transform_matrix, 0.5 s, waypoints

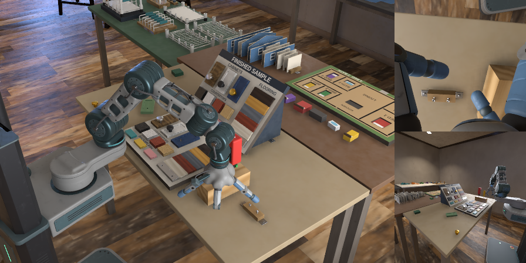R 334 -419 98, -1 1 -100, 80 60 0, 53, tips 0 -34 134, 124 0 138, 0 38 142, -124 0 138. Base. Camera -487 -1103 1137, 59 56 -58, 68 -73 -1
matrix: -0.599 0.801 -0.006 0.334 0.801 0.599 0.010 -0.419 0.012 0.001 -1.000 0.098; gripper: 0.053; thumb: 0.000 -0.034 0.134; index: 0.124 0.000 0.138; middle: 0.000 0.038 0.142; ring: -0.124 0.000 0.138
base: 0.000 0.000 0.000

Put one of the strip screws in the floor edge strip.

matrix: -0.605 0.797 0.000 0.441 0.797 0.605 0.001 -0.467 0.001 0.001 -1.000 0.075; gripper: 0.023; thumb: 0.000 -0.021 0.127; index: 0.124 0.000 0.139; middle: 0.000 0.022 0.128
